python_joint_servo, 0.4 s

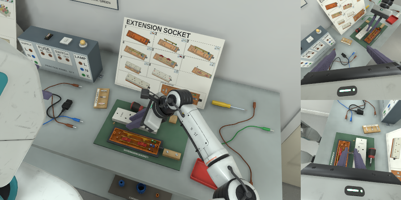R joints 73 42 -72 93 -75 70 -49, 491 -72 74, -3 61 -79, 100 5 1, 24. L joints 63 61 -21 133 -88 97 26, 413 204 265, 52 -39 -76, -61 -80 0, 128. Torso joints 337. Camera 51 -293 821, 59 21 -78, 36 -93 3
right.servo_j([1.270, 0.741, -1.251, 1.618, -1.307, 1.230, -0.854])
right.gripper.move(0.024)
left.servo_j([1.107, 1.061, -0.361, 2.314, -1.536, 1.688, 0.455])
left.gripper.move(0.128)
torso.move(0.337)

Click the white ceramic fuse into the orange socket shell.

right.servo_j([1.223, 0.724, -1.288, 1.767, -1.393, 1.123, -0.712])
right.gripper.move(0.000)
